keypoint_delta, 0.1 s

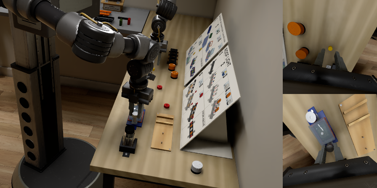R 44 718 970, 0 100 1, 92 0 -39, 24. L 136 726 1443, 1 100 0, -99 1 14, 32. Base. Camera 773, 5 54 84, 100 -9 0

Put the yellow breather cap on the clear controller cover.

R500500499515500514482500486 L500500500500500500500500500 B500500500
